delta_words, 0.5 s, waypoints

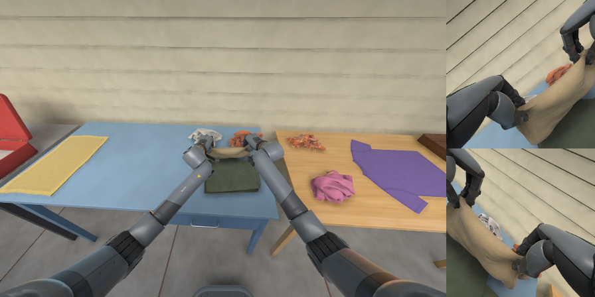R 124 542 596, -16 88 44, -28 -47 84, 4, tips 17 32 124, 24 52 125, 6 53 126, -13 48 121. L -67 536 581, 9 88 48, -13 48 -86, 3, tips 15 -33 124, 24 -52 125, 6 -52 126, -13 -48 121. Base. Head 0 43. Camera 1517, 0 68 73, 100 0 0

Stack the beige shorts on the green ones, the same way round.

R right 11 down 81 near 115 tipaway 3 tipleft 1 close 4t503533487i499483492m500488494r500499500 L right 10 down 81 near 115 tipaway 4 tipright 1 close 3t505468487i498519491m500512493r500500500 B500500500
